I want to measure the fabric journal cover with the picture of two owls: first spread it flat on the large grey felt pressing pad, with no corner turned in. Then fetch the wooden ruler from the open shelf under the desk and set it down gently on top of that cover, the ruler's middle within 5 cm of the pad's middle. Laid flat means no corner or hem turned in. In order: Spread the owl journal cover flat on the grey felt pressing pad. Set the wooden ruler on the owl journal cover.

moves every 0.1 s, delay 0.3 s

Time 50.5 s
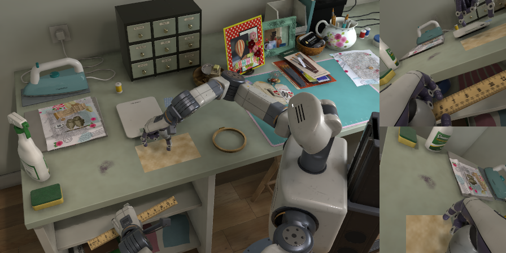C543 R469740490500600500403500524047t515504624i515589625m506544574r490541566l478539560e536719550 L454760428504590543556533424015t518475607i518435608m506455563r490457556l478458551e508725319

L480457530489491489500t499496497
L476466538488493488500t499497497i501506498
L478476536490494490500t499499498i500504499
L482483529493496492500t499500498m500500502r500500501l501501501
L489490517495497495500t499499499i500505498r500501502l501501502
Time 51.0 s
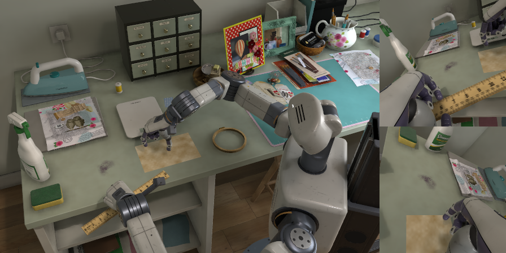C543 R469740490500600500403500524047t515504624i515589625m506544574r490541566l478539560e536719550 L450738432509594532570517431015t518475607i518434608m506455563r490457556l478458551e500713328

L495495507t500499499m500501503
Li501504498r500501502l500501502
hold
L500500500m500500501
B501500499
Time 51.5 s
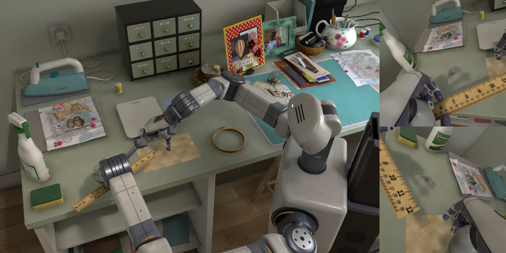C543 R469740490500600500403500524047t515504624i515589625m506544574r490541566l478539560e536719550 L443730444519596522576500435015t517475607i517435609m506455565r490458558l479459552e491704346

B504503493
B510508481
B518514467
B526521454
B532527443
